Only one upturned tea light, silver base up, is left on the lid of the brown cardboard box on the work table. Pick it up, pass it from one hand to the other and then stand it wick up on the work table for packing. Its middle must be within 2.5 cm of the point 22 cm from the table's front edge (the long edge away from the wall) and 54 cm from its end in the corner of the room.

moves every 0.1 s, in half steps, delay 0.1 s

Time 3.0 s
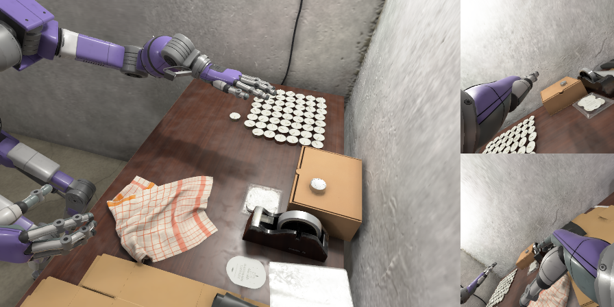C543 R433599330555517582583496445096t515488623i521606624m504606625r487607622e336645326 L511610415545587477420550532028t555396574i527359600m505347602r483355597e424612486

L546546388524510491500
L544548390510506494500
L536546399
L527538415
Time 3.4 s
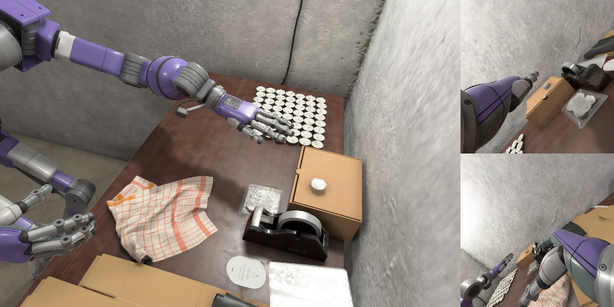C543 R433600330555517582583497445096t515488623i521606624m504606625r487607622e336645326 L522621391548587490426547548028t555396574i527359600m505347602r483355597e430608458

L520530433
L514522450
L507514470
L503504486
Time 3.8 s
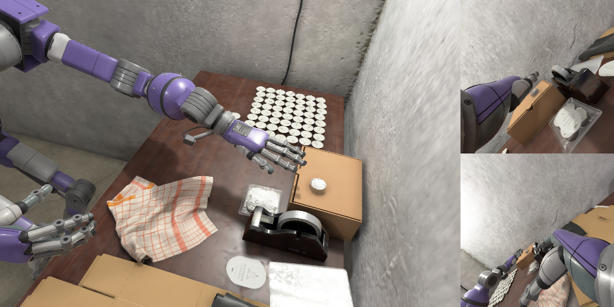C543 R433599330555517582583497445096t515488623i521606624m504606625r487607622e336645326 L526626379548587490426547548028t555396574i527359600m505347602r483355597e430605447

hold
hold
hold
Le506490508
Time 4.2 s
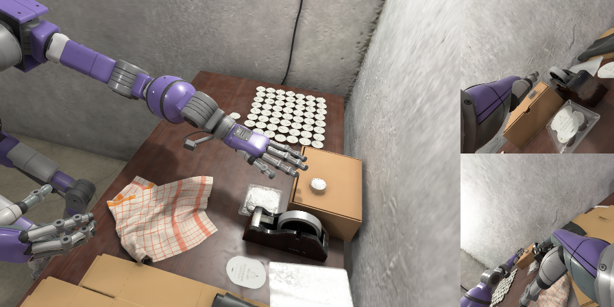C543 R433599330555517582583496445096t515488623i521606624m504606625r487607622e336645326 L526627378549587489426548548028t555396574i527359600m505347602r483355597e430605445

Le509480514
Le511474514
Le511472514
Le510472512
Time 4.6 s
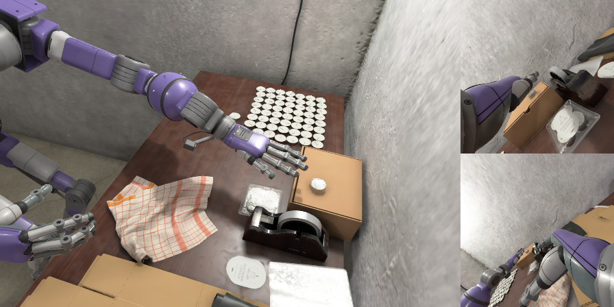C543 R433599330555517582583496445096t515488623i521606624m504606625r487607622e336645326 L526627378549587489426548548028t555396574i527359600m505347602r483355597e432600448

Le510470510
Le510468508
Le508470506
hold
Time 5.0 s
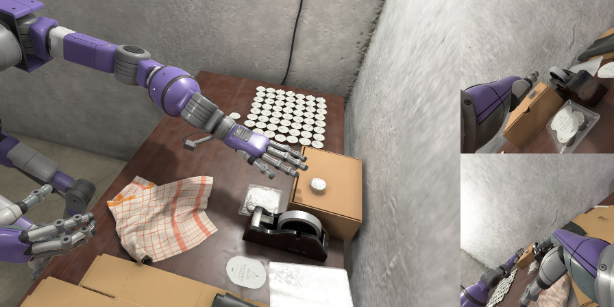C543 R433600330555517582583497445096t515488623i521606624m504606625r487607622e336645326 L526627378549587489426548548028t555396574i527359600m505347602r483355597e433594450

hold
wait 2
L500498500
R500498500
Re504504494 Le504500502
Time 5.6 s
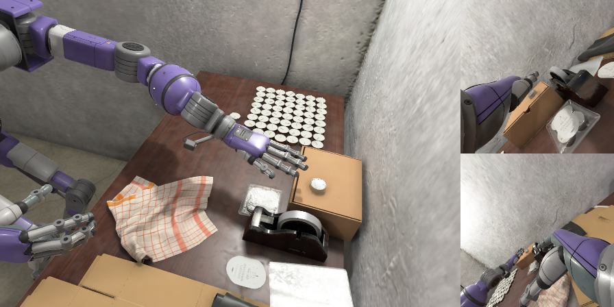C543 R433599330555517582583496445096t515488623i521606624m504606625r487607622e336645326 L526627378549587489426547548028t555396574i527359600m505347602r483355597e433593450

Re506508490 Le506504506
Re508512488 L500498500e508510508
Re511514486 Le508512508
Re513516484 Le510514508
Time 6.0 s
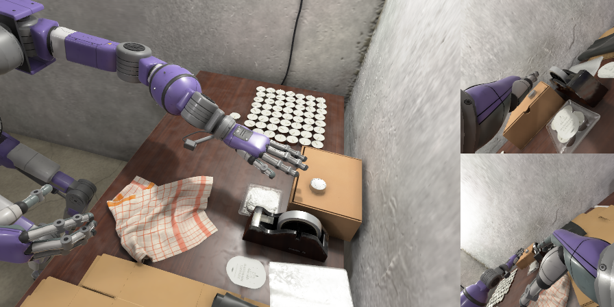C543 R433599330555517582583497445096t515488623i521606624m504606625r487607622e337647324 L526627378549587489426548548028t555396574i527359600m505347602r483355597e434594451

R500498500e515518481 Le512516510
Re517520477 Le512520510
Re519522475 Le514522511
Re521522473 L500496500e514522511
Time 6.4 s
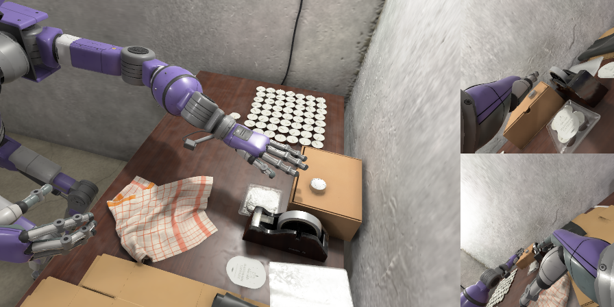C543 R433599330555517582583497445096t515488623i521606624m504606625r487607622e340650320 L526627378549587489426547548028t555396574i527359600m505347602r483355597e437598453

Re521522471 Le514524511
Re523520469 Le514526509
R498498500e523520469 Le516526509
Re523520469 Le514526509
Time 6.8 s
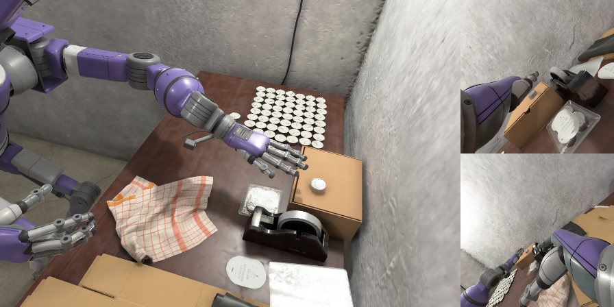C543 R433599330555517582583497445096t515488623i521606624m504606625r487607622e346656313 L526627378549587489426547548028t555396574i527359600m505347602r483355597e440604455

Re523518469 Le514526507
Re523516469 Le514526505
Re523516469 Le514526505
R502500500e523514469 L500500500e514526505
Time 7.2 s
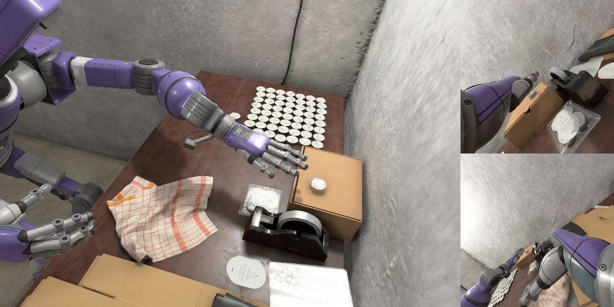C543 R433599330555517582583497444096t515488623i521606624m504606625r487607622e351659306 L526626378549587489426547548028t555396574i527359600m505347602r483355597e443610456

Re523512471 Le514526503
R500500500e521512473 L500500500e512524500
Re519510475 Le512524500
R500502500e515508481 L500502500e510520500
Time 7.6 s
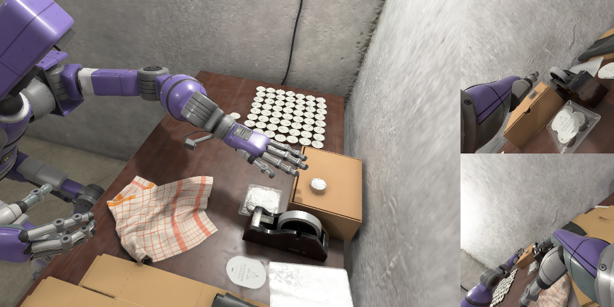C543 R433599330555517582583496445096t515488623i521606624m504606625r487607622e354661302 L526626378549587489426548548028t555396574i527359600m505347602r483355597e445614457

Re511506484 Le506516500
Re508504488 Le506510498
R500502500
Re504504496 L502504500e502506500
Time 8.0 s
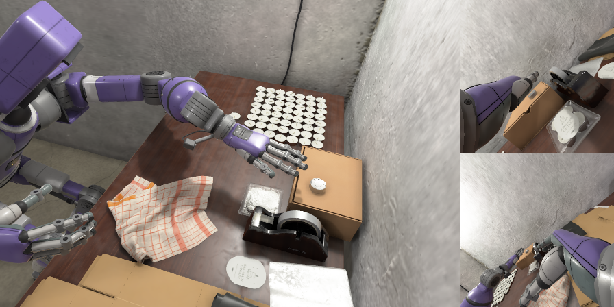C543 R433599330555517582583497445096t515488623i521606624m504606625r487607622e357662298 L526627378549587489426547548028t555396574i527359600m505347602r483355597e447618457

L500502500e502506500
hold
hold
hold
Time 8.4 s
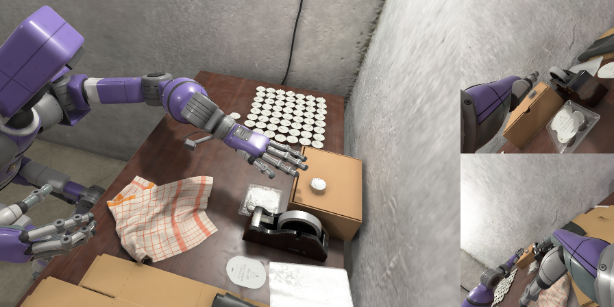C543 R433599330555517582583497445096t515488623i521606624m504606625r487607622e357662297 L526627378549587489426548548028t555396574i527359600m505347602r483355597e447618457

hold
L504504498
L514510493
L527520485
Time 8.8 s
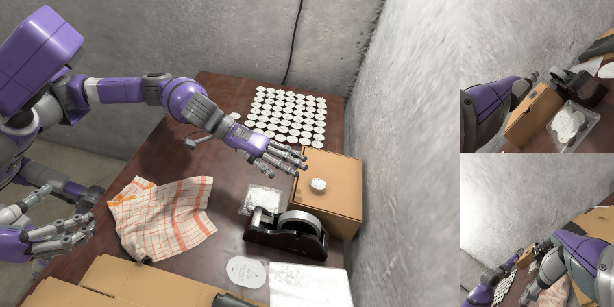C543 R433599330555517582583496445096t515488623i521606624m504606625r487607622e357663297 L527627378549587489426548548028t555396574i527359600m505347602r483355597e447618456

L539534477
L545542476
L535544481
L520538489
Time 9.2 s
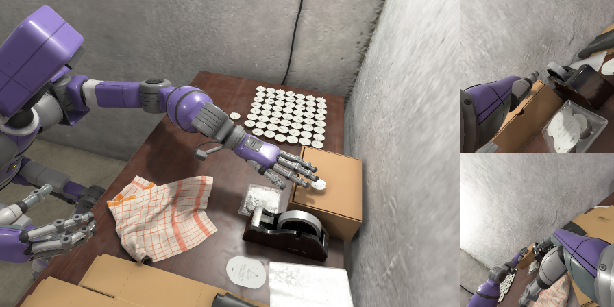C543 R433599330555517582583496445096t515488623i521606624m504606625r487607622e357663297 L534633374548587489426547548028t555396574i527359600m505347602r483355597e447620448

L508530496
L502524498
L502518502
L500512502
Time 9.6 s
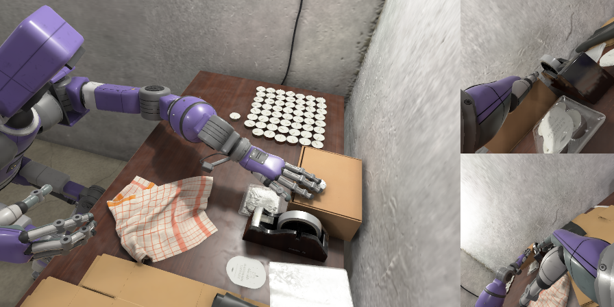C543 R433599330555517582583496445096t515488623i521606624m504606625r487607622e357663297 L536640372549587489426548548028t555396574i527359600m505347602r483355597e447624445

L496510506
L493508514m499500500r500502502
L489504522i500498496
L485504527
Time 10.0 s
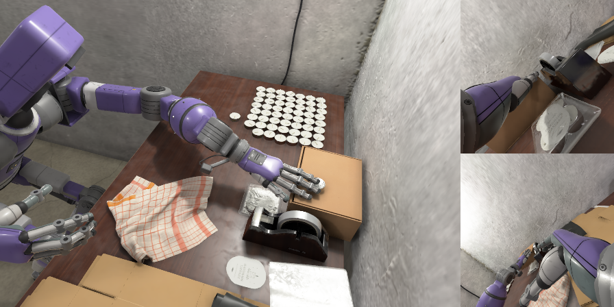C543 R433599330555517582583496445096t515488623i521606624m504606625r487607622e357663297 L535641373549586489427548548028t555396574i527358599m505346602r482353595e447625448

L483504531i500497496r500502503e504500544
L483504531i500497495m499501501
L487504526i500497495r500503504
L491504518i500499498m498501501r500504505
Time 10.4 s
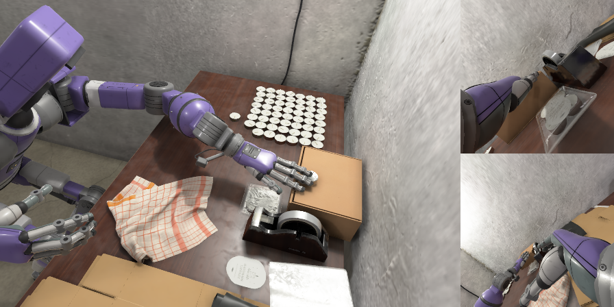C543 R433599330555517582583496445096t515488623i521606624m504606625r487607622e357663297 L532641380550586489427548548028t555396574i526358599m505347602r482353595e448626458

L494502512i500499498
L498500506i500501501r501505506
L500494504i501498498r501504505
L500484502i501498497
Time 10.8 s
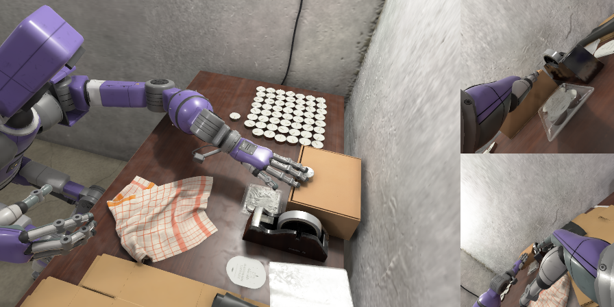C543 R433600330555517582583496445096t515488623i521606624m504606625r487607622e357663297 L531641382549586489427548548027t555396574i526359600m504347602r481354596e448626460

L498474502i501497496r502504504
L494464502i500498497m500499500r501503503
L484454509i500497496r500499499
L471448515m501500500r499497497
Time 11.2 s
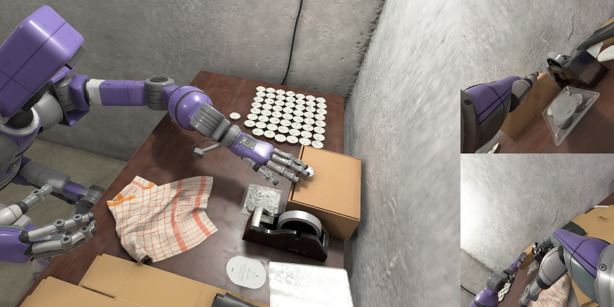C543 R433600330555517582583497445096t515488623i521606624m504606625r487607622e357663297 L530636382549587489426547548028t555396574i527358600m503347602r483358601e448624460

L467458517
L472474513
L486490507m500501500e497488516
L496496504m500501500e500490504
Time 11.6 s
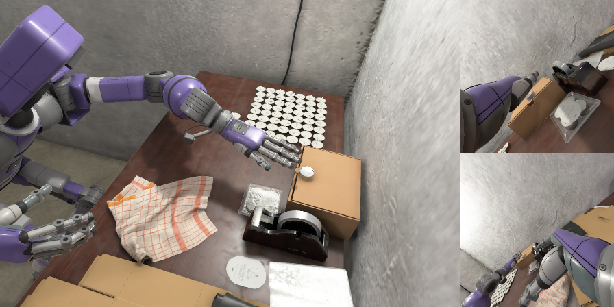C543 R433600330555517582583496445096t515488623i521606624m504606625r487607622e357663297 L524627385549587489426548548027t555396574i527358599m504350606r482355598e447620466

Lm500496495
L500500498500500500500
hold
Li500501500m500496496
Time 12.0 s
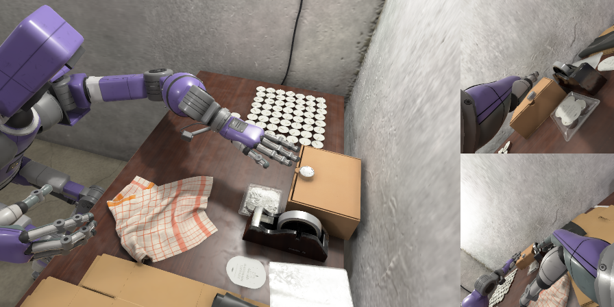C543 R433600330555517582583496445096t515488623i521606624m504606625r487607622e357663297 L524627386549587489426548548026t555396574i527358599m504350607r482355598e447619466

Lt511508504i498505505m500501501r500501501
Lt523532520i494515513m499544522r501524517
Lt514562538i491525518m500591509r504575518
Lt480585545i491527515m502596471r507598482
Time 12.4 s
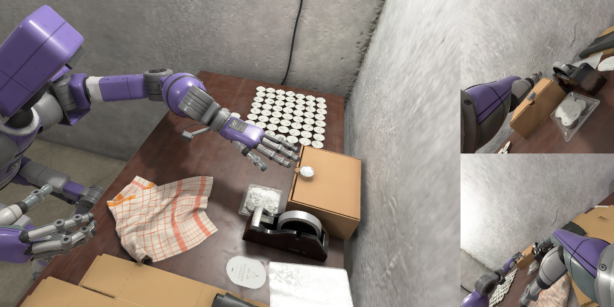C543 R433600330555517582583497445096t515488623i521606624m504606625r487607622e357663297 L524627386549587489426548548025t573413585i522371611m503374622r483370610e447620466

Lt442586531i495518509m503561451r507575453
Lt447558512r504530453
Lt470526500
Lt490511497m500501494r500500492
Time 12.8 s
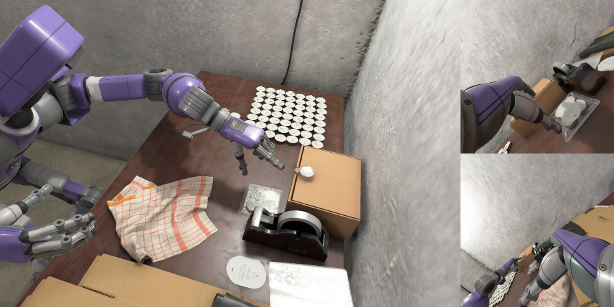C543 R433600330555517582583496445096t515488623i521606624m504606625r487607622e357663297 L524627385549587489426548548065t523506625i516394624m506456579r490460571e447620466

L500498500502500498500t494498500i500503501m500500496
L500488500510506494500t495492500i500508502
L498474498520512487500t497485501i500511502
L502462496531518479500t499488500i500512501
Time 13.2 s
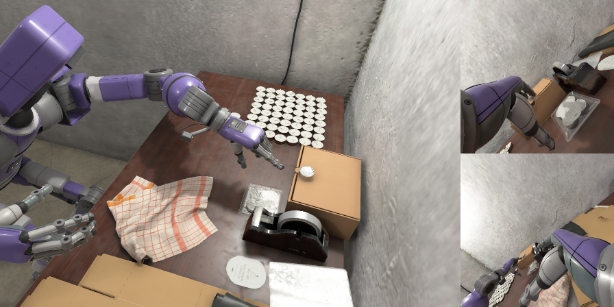C543 R433600330555517582583497445096t515488623i521606624m504606625r487607622e357663297 L524626386551586492429547552060t516503625i516400625m506457575r490460566e447618465

L504456492539522473500t499489500i499511500
L510458488541524471500t499496500i499510500
L515462485543526472500t500498500i500499500
L521472483543526472500t501489499i501506500m500500498r500500499
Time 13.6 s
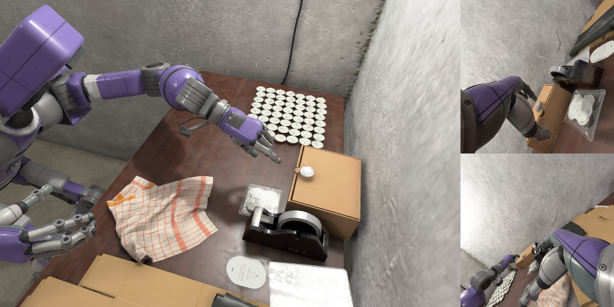C543 R433599330555517582583496445096t515488623i521606624m504606625r487607622e357663297 L526617384566575505448541575041t515492625i515414626m506457575r490460566e446612462

L523478481543526470500t500499500i500500499m501500500r500499500e495472478
L529488479541526471500t500500499m500500501e495478474
L533490477541526471500t500499500i500503500m500500501e497486464
L531498479537522475500t500501500i500502500
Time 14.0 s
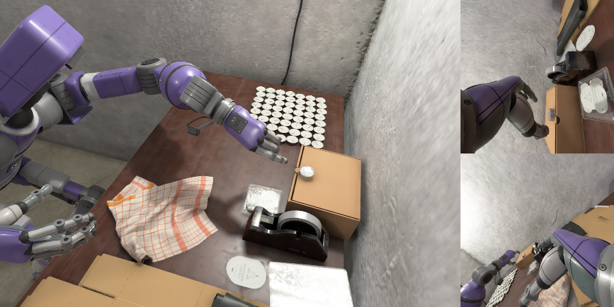C543 R433600330555517582583497445096t515488623i521606624m504606625r487607622e357663297 L531612381580559512468526591038t515489624i515415625m507457574r490459566e446608457

L529502481531518479500r500501500
L523504485523512483500
L516504489514508489500
L508502494508504494500
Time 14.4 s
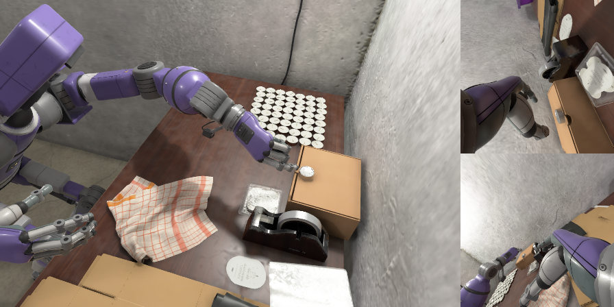C543 R433600330555517582583497445096t515488623i521606624m504606625r487607622e357663297 L537612376590542512484506598037t515489624i515417625m506457575r490460566e445607449

L504500498502502498500
hold
hold
L512512502
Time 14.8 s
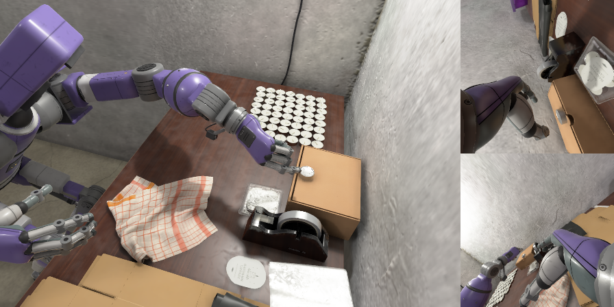C543 R433600330555517582583497445096t515488623i521606624m504606625r487607622e357663297 L538612376591541512485505599037t515489624i515417625m506457575r490460566e445608449

L528524505
L538538505
L540544505t500498500i500503500
L534542505
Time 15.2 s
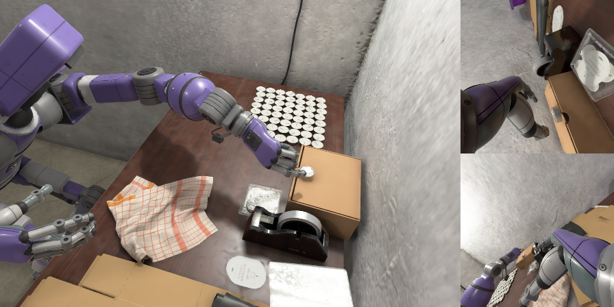C543 R433600330555517582583497445096t515488623i521606624m504606625r487607622e357663297 L544617377591541512485505599037t515489624i515417625m506457575r490460566e445612444

L526534505t500494500i500507500m500500498r500499499
L516522503t500497500i500503500m500500499r500499500
L510516500502502500500t500496500i500504500
L506510500t500501500i500499500m500500501r500500501
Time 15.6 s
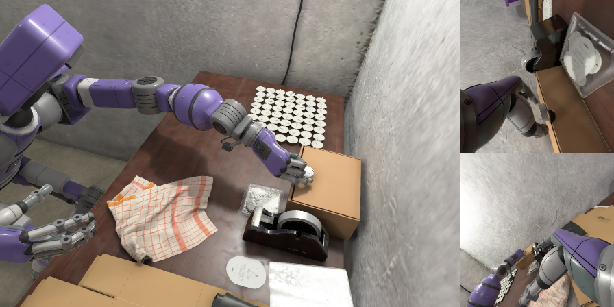C543 R433600330555517582583496445096t515488623i521606624m504606625r487607622e357663297 L549624378591541511485505599030t515485624i515422625m506456573r490459566e445615440

L504506500500500500500t500501500
Lt500501500
hold
hold
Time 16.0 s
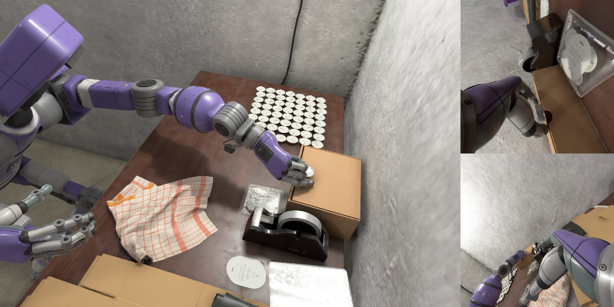C543 R433600330555517582583496445096t515488623i521606624m504606625r487607622e357663297 L550625378591541511486505599031t515485624i515422625m506456574r490459566e445615439

Lt500495500i500505500
hold
Lt500495500i500505500
Lt501496500i500505500
Lt501496500i500505500
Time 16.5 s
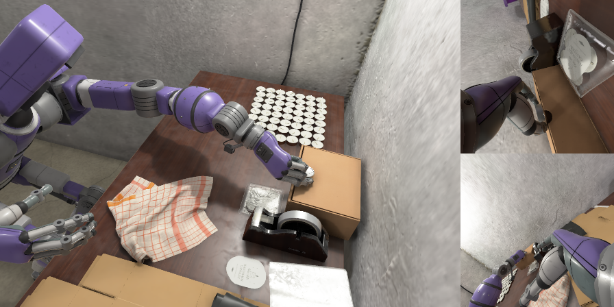C543 R433600330555517582583497445096t515488623i521606624m504606625r487607622e357663297 L550625378591541511486505599024t515481624i515427625m506456574r490459566e445615439

Lt501496500i500505500
Lt500496500i500502500
Lt500497499i500503499r500500499
Lt501493498i501508498m500500497r500500497
Lt501492498i501509498
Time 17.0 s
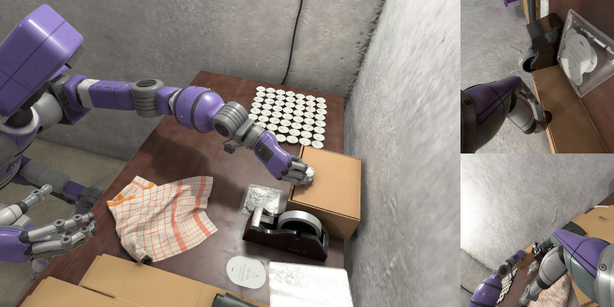C543 R433600330555517582583497445096t515488623i521606624m504606625r487607622e357663297 L550625378591541511486505599020t515478625i515429626m506457574r490459566e445615439

L500494500m500500497r500500497
L498484502m500500497r500500497
L486464505t500494499i500506499m500500497
L467444515t500496500i500505500m500500497r500500497
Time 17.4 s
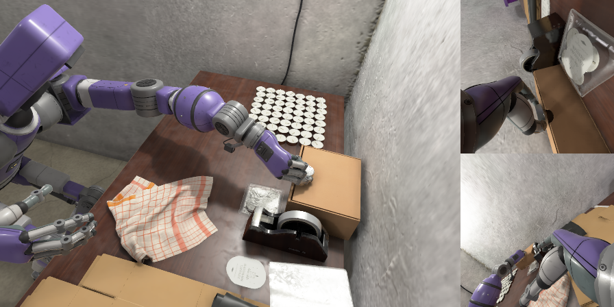C543 R433600330555517582583497445096t515488623i521606624m504606625r487607622e357663297 L549623378591541511486505599019t515478624i515430625m506456570r490459562e445614440

L457442520i500505499m500500497
L457458520t500495499r500499498e504470564
L469480515t500493499i501506499m500499498
L486494507t500494499i501505499r500499499
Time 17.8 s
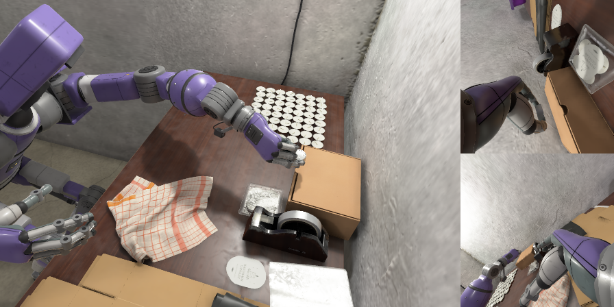C543 R433600330555517582583496445096t515488623i521606624m504606625r487607622e357663297 L542613381591540511486505599020t515478624i515431625m506456567r490459559e446609451

Lt500495499
Lm500500501
L500500500r500500501
L500500500
hold
R500502500e494500506 Le498496498
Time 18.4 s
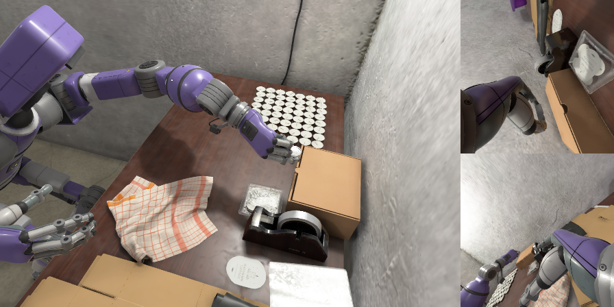C543 R433600330555517582583496445096t515488623i521606624m504606625r487607622e357663297 L540612382591541511486505599020t515478624i515431625m506456566r490458559e445608454

Re492498512 L500502500e496492500
Re489498516 Le496488500
Re487498518 Le494486498
Re485496521 L502504500e494484498
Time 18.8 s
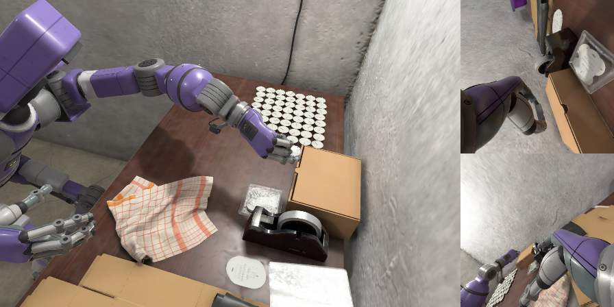C543 R433600330555517582583496445096t515488623i521606624m504606625r487607622e355662300 L540612382591541511486505599020t515478624i515431625m506456566r490458559e445606454

R502502500e483494525 Le492480496
Re481492527 Le490480496
Re479490529 Le490478494
R500502498e477488531 Le488476494
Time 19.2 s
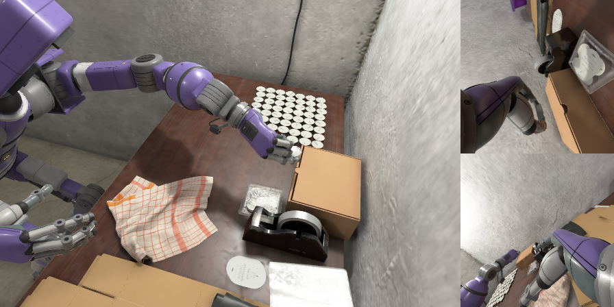C543 R433600330555517582583496445096t515488623i521606624m504606625r487607622e351660306 L540612382591541511486504599020t515478624i515431625m506456566r490458559e443601453

Re477486531 L500502500e488476492
R500502500e477484531 Le488476490
Re477482531 Le488476490
Re477480531 Le486476489
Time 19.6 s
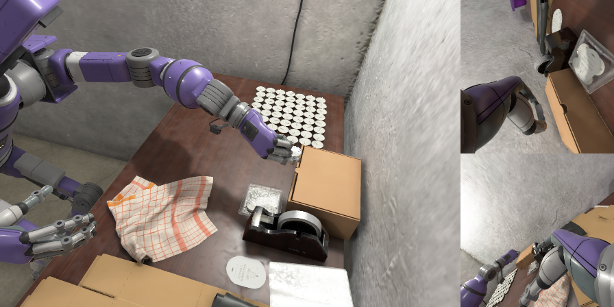C543 R433600330555517582583496445096t515488623i521606624m504606625r487607622e348658310 L540613382591541511486505599020t515478624i515431625m506456566r490458559e441597452

Re477480529 Le486478487
R500500500e477478529 L500500500e487478485
Re479476529 Le487476484
R500500500e481478525 Le487480485
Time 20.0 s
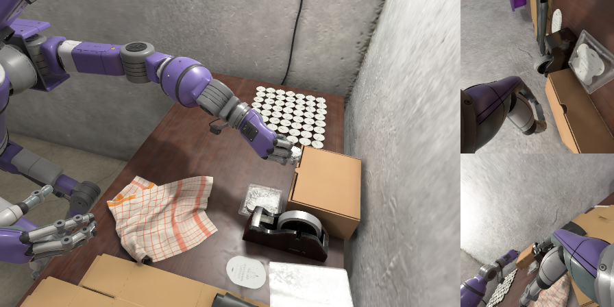C543 R433600330555517582583496445096t515488623i521606624m504606625r487607622e343654317 L540612382591541511486505599020t515478624i515431625m506456566r490458559e438592449

R500498500e485480519 Le489482486
Re487484516 L500500500e490486488
L500496500e492488490
Le494492494
